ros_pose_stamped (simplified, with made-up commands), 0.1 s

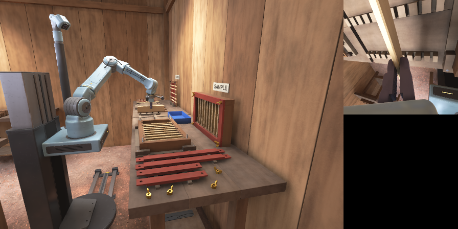R 516 256 145, 0 32 -95, 1 -95 -32, 6. Base. Camera 405 -1053 391, 20 95 -23, 98 -21 0
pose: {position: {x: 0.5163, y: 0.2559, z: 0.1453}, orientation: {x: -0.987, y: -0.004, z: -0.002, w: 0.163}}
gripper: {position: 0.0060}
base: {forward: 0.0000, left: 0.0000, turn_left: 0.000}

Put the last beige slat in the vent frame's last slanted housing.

pose: {position: {x: 0.5223, y: 0.2025, z: 0.1438}, orientation: {x: -0.979, y: -0.004, z: 0.000, w: 0.205}}
gripper: {position: 0.0000}
